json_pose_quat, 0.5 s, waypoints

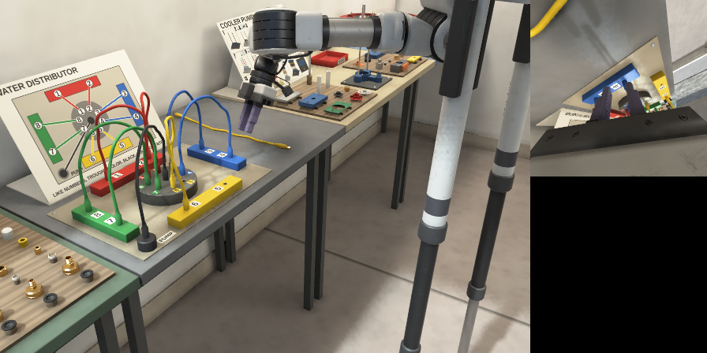R 682 178 93, -4 51 -86, -98 16 14, 26. Base. Camera -303 1047 641, 64 -61 -47, -70 -72 -2
{"arm": {"position": [0.682, 0.178, 0.093], "rotation": [0.151, -0.609, 0.747, 0.220], "gripper": 0.026}, "base": [0.000, 0.000, 0.000]}

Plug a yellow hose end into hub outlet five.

{"arm": {"position": [0.691, 0.138, 0.097], "rotation": [-0.060, -0.479, 0.868, 0.113]}}
